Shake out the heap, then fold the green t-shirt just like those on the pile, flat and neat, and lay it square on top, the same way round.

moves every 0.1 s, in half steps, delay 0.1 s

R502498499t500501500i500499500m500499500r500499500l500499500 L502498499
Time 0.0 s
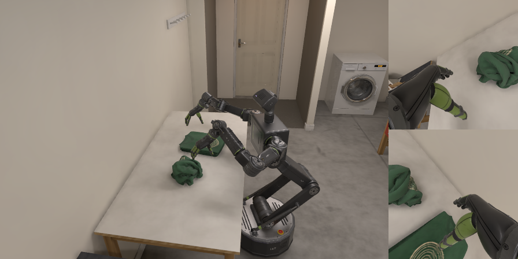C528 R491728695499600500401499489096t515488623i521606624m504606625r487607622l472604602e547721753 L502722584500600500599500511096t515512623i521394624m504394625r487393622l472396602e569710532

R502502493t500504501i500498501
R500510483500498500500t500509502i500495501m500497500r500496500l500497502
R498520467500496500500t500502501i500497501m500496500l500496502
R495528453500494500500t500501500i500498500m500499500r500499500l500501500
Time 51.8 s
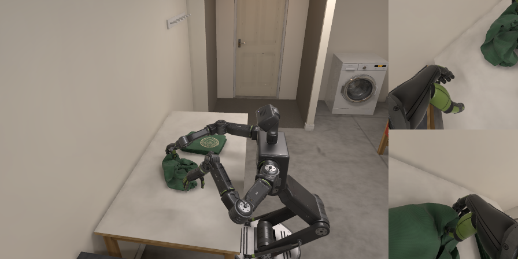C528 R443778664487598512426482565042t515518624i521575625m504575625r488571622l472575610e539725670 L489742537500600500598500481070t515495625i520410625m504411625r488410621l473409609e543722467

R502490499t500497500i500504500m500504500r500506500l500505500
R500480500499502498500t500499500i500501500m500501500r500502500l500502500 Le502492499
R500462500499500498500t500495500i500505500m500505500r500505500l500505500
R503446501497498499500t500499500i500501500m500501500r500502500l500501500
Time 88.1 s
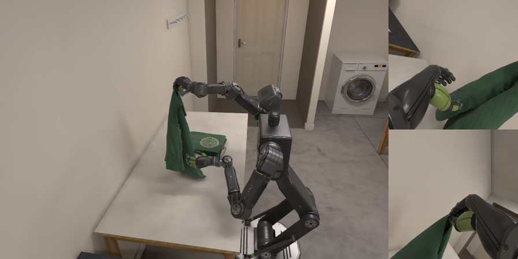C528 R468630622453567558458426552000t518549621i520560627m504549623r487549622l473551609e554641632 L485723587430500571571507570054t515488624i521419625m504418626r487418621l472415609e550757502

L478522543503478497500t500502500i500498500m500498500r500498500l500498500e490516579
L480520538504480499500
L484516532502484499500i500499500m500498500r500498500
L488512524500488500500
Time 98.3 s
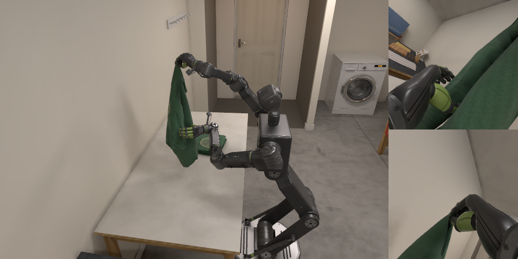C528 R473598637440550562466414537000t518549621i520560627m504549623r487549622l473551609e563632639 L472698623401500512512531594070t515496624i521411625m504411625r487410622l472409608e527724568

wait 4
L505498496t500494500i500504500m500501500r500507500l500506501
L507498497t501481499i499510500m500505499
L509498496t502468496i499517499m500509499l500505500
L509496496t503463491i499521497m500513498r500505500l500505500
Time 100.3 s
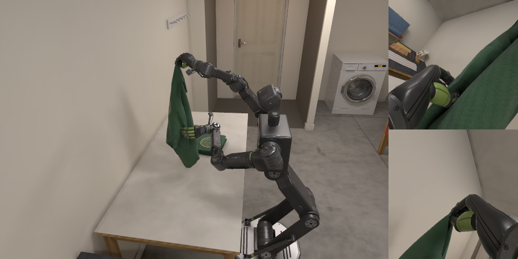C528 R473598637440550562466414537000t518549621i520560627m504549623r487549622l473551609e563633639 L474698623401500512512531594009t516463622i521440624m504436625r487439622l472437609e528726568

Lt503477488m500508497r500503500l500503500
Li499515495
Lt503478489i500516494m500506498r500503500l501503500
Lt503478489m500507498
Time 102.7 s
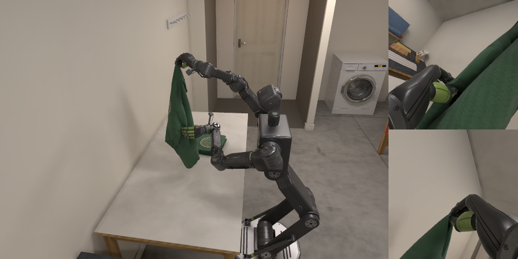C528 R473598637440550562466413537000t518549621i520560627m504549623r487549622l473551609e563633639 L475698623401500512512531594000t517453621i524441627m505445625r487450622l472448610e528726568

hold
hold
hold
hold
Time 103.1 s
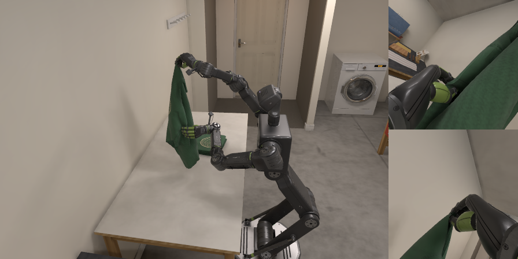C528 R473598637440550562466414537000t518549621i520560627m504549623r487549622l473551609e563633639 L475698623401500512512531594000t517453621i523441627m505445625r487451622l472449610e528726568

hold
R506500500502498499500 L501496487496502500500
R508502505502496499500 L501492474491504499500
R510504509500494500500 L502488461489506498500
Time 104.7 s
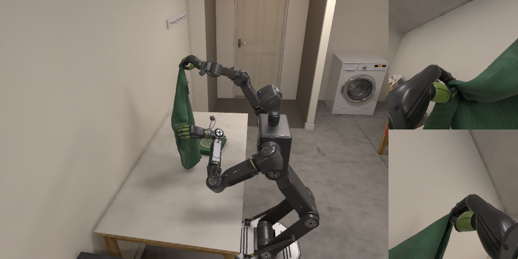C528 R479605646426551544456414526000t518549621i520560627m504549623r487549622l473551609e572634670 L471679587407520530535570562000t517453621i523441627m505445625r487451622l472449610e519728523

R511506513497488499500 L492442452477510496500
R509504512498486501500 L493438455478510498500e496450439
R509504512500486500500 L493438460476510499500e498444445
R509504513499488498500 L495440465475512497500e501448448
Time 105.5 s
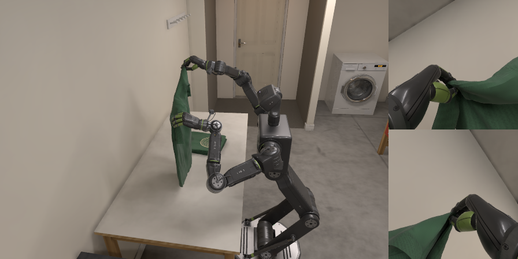C528 R482608651420553529450415517000t518549621i520560627m504549623r487549622l473551609e577640683 L468654569413536534546584527000t517453621i523441627m505445625r487451622l472449609e518707500

R509506513499488496500 L496434478476512494500
R509508512499486496500 L498432477477510496500
R509504512499486498500 L498430479475510497500
R509504512499488498500 L499428481475512497500
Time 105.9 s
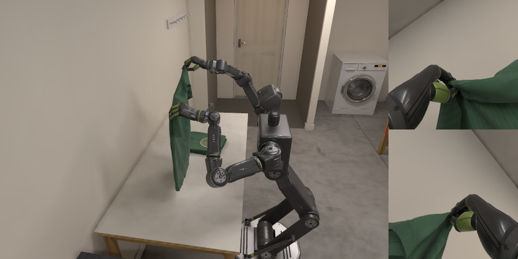C528 R483611653419555520446417513000t518549621i520560627m504549623r487549622l473551609e580644689 L466641564418546533551586507000t517453621i523441627m505445625r487451622l472449610e519695496

R510506509499488498500 L501428485477512496500
R510506509499488498500 L502434489480510497500
R508504510499490498500 L501442491482508498500
R507502506499492498500 L500454496487506499500
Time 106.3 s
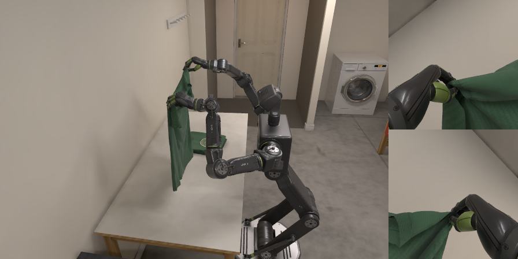C528 R484612655418556513444417508000t518549621i520560627m504549623r487549622l473551609e582647693 L466626561422554531553584488000t517453621i523441627m505445625r487451622l472449610e520682496

R505500502500494500500 L501468497491504499500e507466506
L503484497496502500500e504484500
R504498499
hold
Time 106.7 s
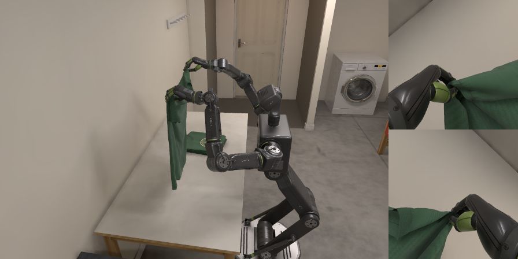C528 R485613656418557509444418506000t518549621i520560627m504549623r487549622l473551609e583649695 L466619560424557530554582479000t517453621i523441627m505445625r487451622l472449609e521675498

L502498499
hold
hold
hold
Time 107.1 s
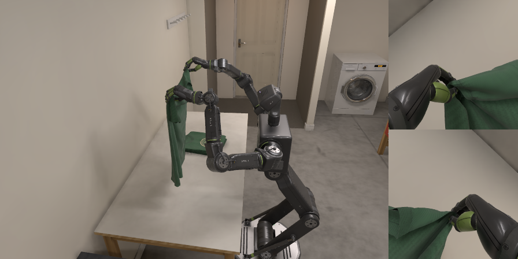C528 R485613656418557509444418506000t518549621i520560627m504549623r487549622l473551609e583649695 L466619560424557530553582480000t517453621i523441627m505445625r487451622l472449609e521675498

hold
hold
hold
hold
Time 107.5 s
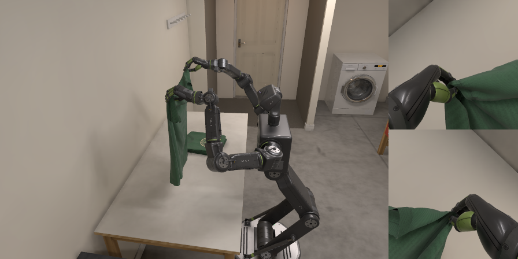C528 R485613656418557509444418506000t518549621i520560627m504549623r487549622l473551609e583649695 L466619560424557530553582480000t517453621i523441627m505445625r487451622l472449610e521675498

hold
hold
hold
hold
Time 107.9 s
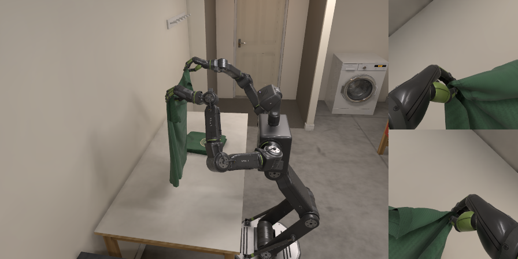C528 R485613656418557509444418506000t518549621i520560627m504549623r487549622l473551609e583649695 L466619560424557530553582480000t517453621i523441627m505445625r487451622l472449609e521675498

hold
hold
hold
hold
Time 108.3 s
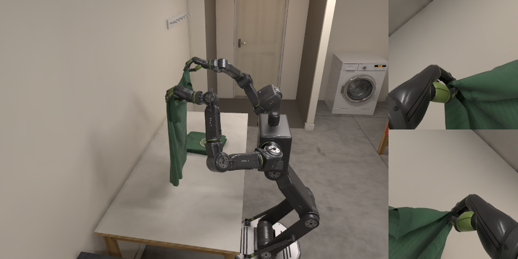C528 R485613656418557509444418506000t518549621i520560627m504549623r487549622l473551609e583649695 L466619560424557530553582480000t517453621i523441627m505445625r487451622l472449609e521675498

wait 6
B500499501
B498496506
B494491514
R506496504500500500500 L507496502498500501500 B489484524
R511496506 B485477533
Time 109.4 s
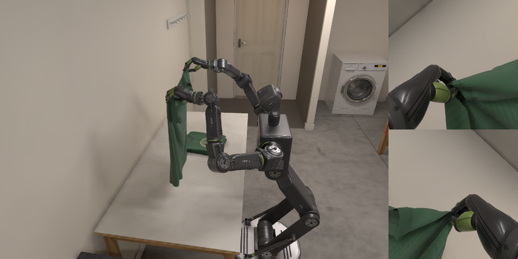C528 R484613654418557508443418505000t518549621i520560627m504549623r487549622l473551609e582649696 L467620558423557528554582481000t517453621i523441627m505445625r487451622l472449610e524675497

B482471542
B479466549
B476461557
B474456564
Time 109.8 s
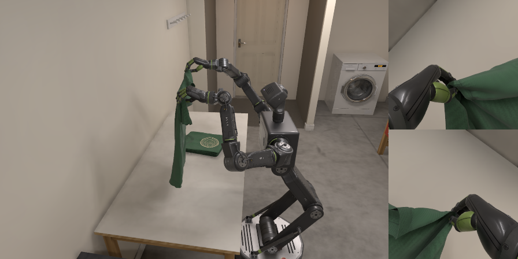C528 R487613649418557497443418498000t518549621i520560627m504549623r487549622l473551609e578649702 L482619552420557518556582487000t517453621i523441627m505445625r487451622l472449609e545675498

B472452570
Rt502524486 B471449573
B470447576
B469445579
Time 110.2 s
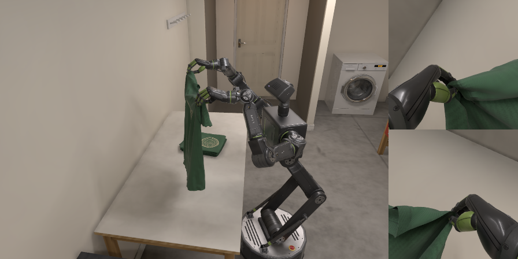C528 R490613640420557481445418486000t518549621i520560627m504549623r487549622l473551609e569649711 L505619544418557501557582499000t517453621i523441627m505445625r487451622l472449609e578675505

B468444581
B468444580
R501498502 B469445579
B470447577
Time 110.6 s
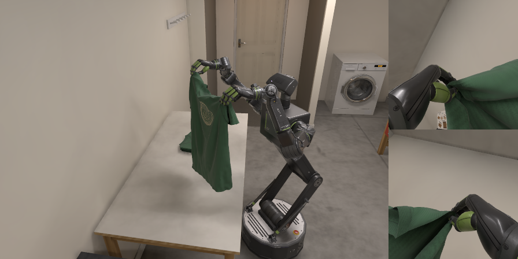C528 R497613632427557462450418473000t518549621i520560627m504549623r487549622l473551609e556649719 L535619542420557482556582513000t517453621i523441627m505445625r487451622l472449609e615675521

L499498503 B471450573
B472453568
B474457563
B477461556
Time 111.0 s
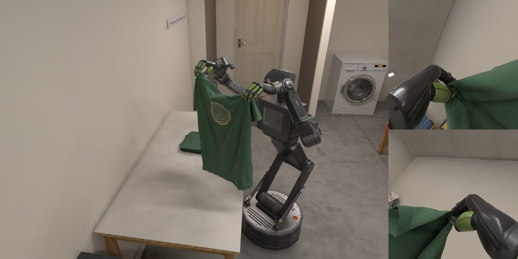C528 R504613626438557446457418463000t518549621i520560627m504549623r487549622l473551609e542649723 L561619546426557464552582525000t517453621i523441627m505445625r487451622l472449609e644675544

B480467549
B483472541
B486478532
B490485523
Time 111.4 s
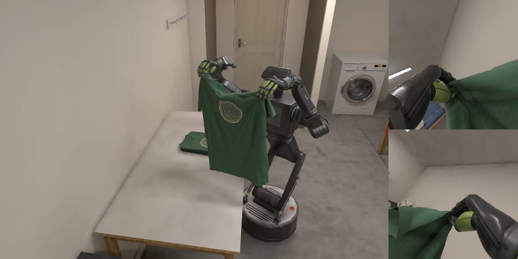C528 R510613622447557437463418457000t518550621i520560627m504549623r487549622l473551609e533649724 L578619553433557453547582532000t517453621i523441627m505445625r487451622l472449609e661675563

B495492513
hold
hold
hold
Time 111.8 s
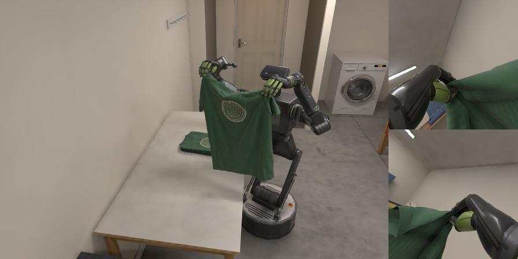C528 R512613621450557435465418455000t518550621i520560627m504549623r487549622l473551609e530649724 L584619555435557450546582534000t517453621i523441627m505445625r487451622l472449609e666675569

hold
hold
hold
hold
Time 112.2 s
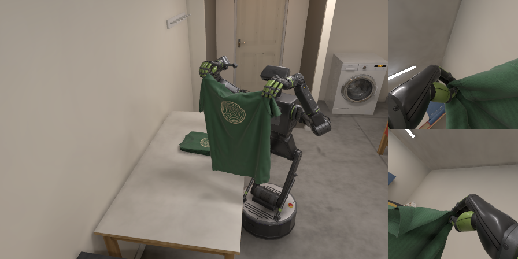C528 R512613620449557435465418455000t518550621i520560627m504549623r487549622l473551609e530649724 L584620554435557450546582535000t517453621i523441627m505445625r487451622l472449610e666675569

hold
hold
hold
hold
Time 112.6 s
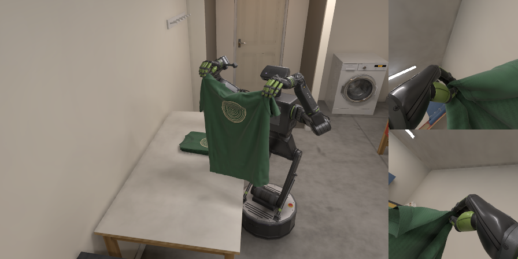C528 R512613621449557435465418455000t518550621i520560627m504549623r487549622l473551609e530649724 L584619554435557450546582535000t517453621i523441627m505445625r487451622l472449609e666675569

hold
hold
hold
hold
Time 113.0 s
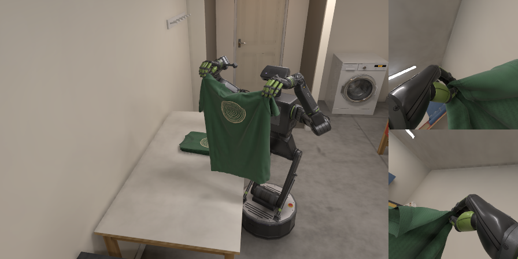C528 R512613621449557435465418455000t518550621i520560627m504549623r487549622l473551609e530649724 L584619554435557450546582535000t517453621i523441627m505445625r487451622l472449609e666675569

hold
hold
hold
hold
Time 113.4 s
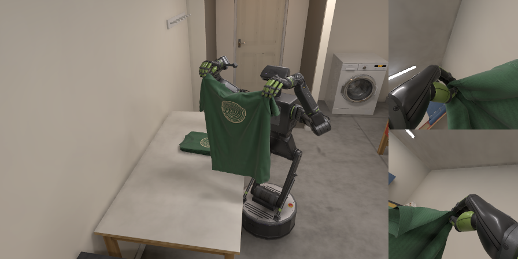C528 R512613621449557435465418455000t518550621i520560627m504549623r487549622l473551609e530649724 L584619554435557450546582535000t517453621i523441627m505445625r487451622l472449609e666675569

hold
hold
hold
hold
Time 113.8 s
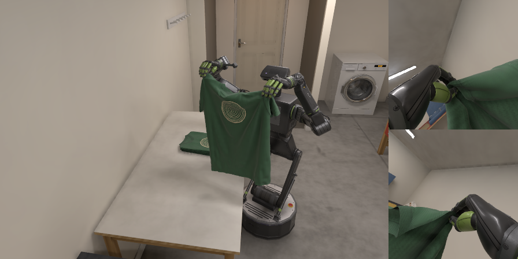C528 R512613621449557435465418455000t518550621i520560627m504549623r487549622l473551609e530649724 L584619554435557450546582535000t517453621i523441627m505445625r487451622l472449609e666675569

hold
hold
hold
hold
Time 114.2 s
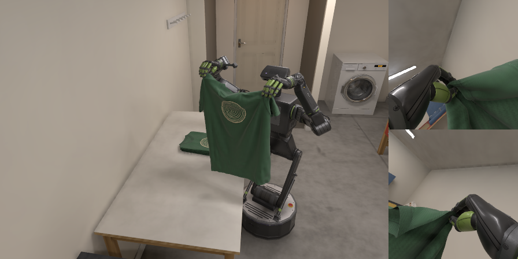C528 R512613621449557435465418455000t518550621i520560627m504549623r487549622l473551609e530649724 L584619554435557450546582535000t517453621i523441627m505445625r487451622l472449609e666675569

hold
hold
hold
hold
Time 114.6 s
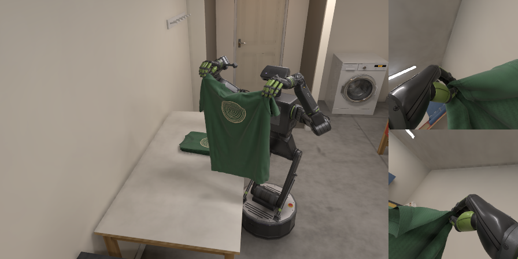C528 R512613621449557435465418455000t518550621i520560627m504549623r487549622l473551609e530649724 L584619554435557450546582535000t517453621i523441627m505445625r487451622l472449610e666675569

hold
hold
hold
hold
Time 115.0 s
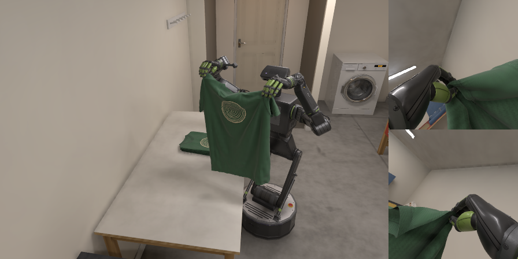C528 R512613621449557435465418455000t518550621i520560627m504549623r487549622l473551609e530649724 L584619554435557450546582535000t517453621i523441627m505445625r487451622l472449609e666675569

hold
hold
hold
hold
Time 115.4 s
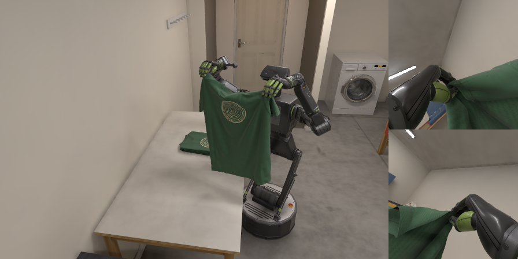C528 R512613621449557435465418455000t518550621i520560627m504549623r487549622l473551609e530649724 L584619554435557450546582535000t517453621i523441627m505445625r487451622l472449609e666675569

hold
hold
hold
hold
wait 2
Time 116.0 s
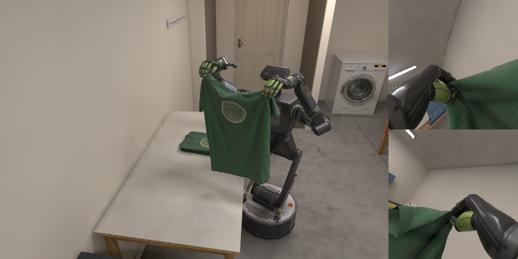C528 R512613621449557435465418455000t518550621i520560627m504549623r487549622l473551609e530649724 L584619554435557450546582535000t517453621i523441627m505445625r487451622l472449609e666675569

hold
hold
hold
R497496508 L501498513
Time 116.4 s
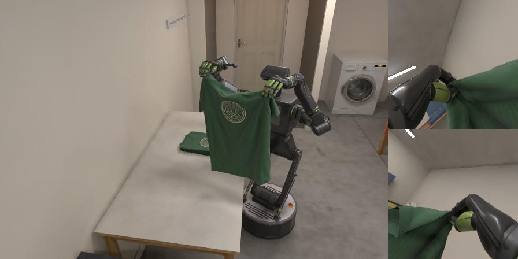C528 R512613621449557435465418455000t518550621i520560627m504549623r487549622l473551609e530649724 L584619554435557450546582535000t517453621i523441627m505445625r487451622l472449609e666675569

R489496515500502500500 L497498527500502500500
R478498526500504500500 L492496542500504500500
R470498533501504497500 L489496554500504500500
R465498537501504497500 L487498565500506500500
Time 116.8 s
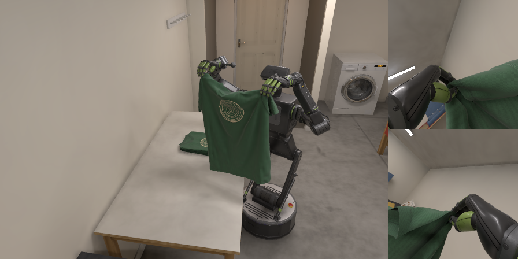C528 R508613624448557436464418455000t518550621i520560627m504549623r487549622l473551609e529650726 L582619561434557452546582534000t517453621i523441627m505445625r487451622l472449610e665674569

R459498539502506499500 L484498570500506500500
R459498539502506499500 L483498573500506500500
R461498539502506499500 L483500573500506500500
R462500536502506499500 L483500573500506500500
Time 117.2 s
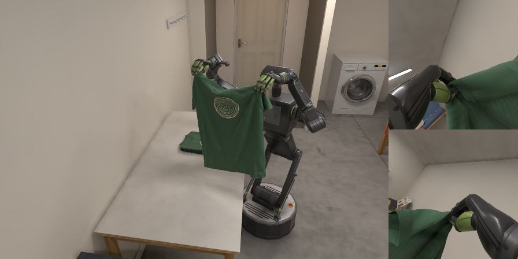C528 R499613633447559439461419456000t518550621i520560627m504549623r487549622l473551609e528653731 L578620576432557454548582532000t517453621i523441627m505445625r487451622l472449609e659671571

R461500537501508497500 L485500572500508500500
R462500536501508497500 L485500572500508500500
R462498536502506499500 L485500572500506500500e472478517
R464498533504506499500 L485498572500506500500e473476519
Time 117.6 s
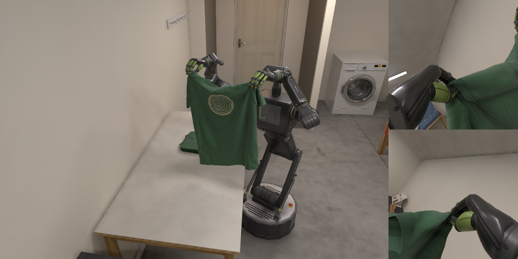C528 R490614640444560443458420457000t518550621i520560627m504549623r487549622l473551609e527655734 L574620592430557458550582529000t517453621i523441627m505445625r487451622l472449609e653667574

R464500533504506499500 L484500570500508500500e469480520
R464500533502506499500 L484500570501508502500e466480524
R465500531500504500500 L482500571501508502500
R465502531499504498500 L482500571500508500500
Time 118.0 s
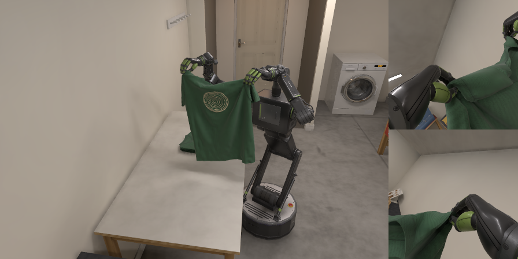C528 R481614648443562446455421458000t518550621i520560627m504549623r487549622l473551609e527657737 L569621608427557462551582526000t517453621i523441627m505445625r487451622l472449609e646662579

R467502530501504497500 L484502569500510500500
R467502530502504499500 L484502570500510500500e474478527
R466502528502504499500 L484502570500510500500e491464527
R468504527502506499500 L484502569500508500500e503456529
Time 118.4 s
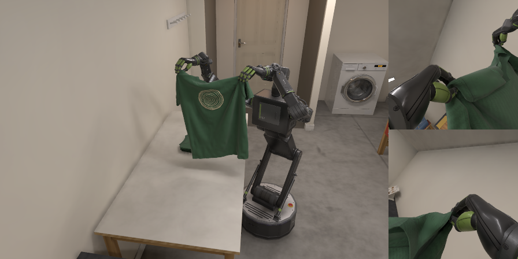C528 R472616655442563449453422459000t518550621i520560627m504549623r487549622l473551609e526659739 L564622624425557467553582523000t517453621i523441627m505445625r487451622l472449609e639658585

R470504527 L485502568500508500500e495462532
R471504524500504500500 L485502561500508500500e482476531
R474504521500504500500 L487500554501508502500
R482502515 L490500540503506501500
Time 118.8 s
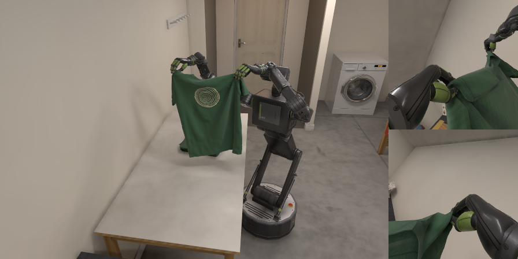C528 R464617661441564451451423460000t518550621i520560627m504549623r487549622l473551609e526661740 L560623638423557471554582519000t517453621i523441627m505445625r487451622l472449609e638650591

R491512510502502499500 L495514526500504500500
R498576505 L502578512e505514485
R501642502500502500500 L505642502e506538466
R503618501 L504616500e496540472
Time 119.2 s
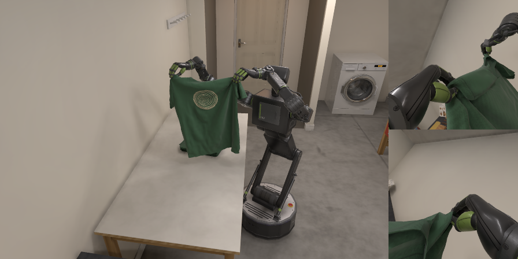C528 R462630663440564452450423460000t518550621i520560627m504549623r487549622l473551609e525665744 L559635643422557473554582518000t517453621i523441627m505445625r487451622l472449609e635650593

R504540500 L503540501
R506436500e501464476 L504438500
R508354499e509414439 L506354500
R513420499 L511424500
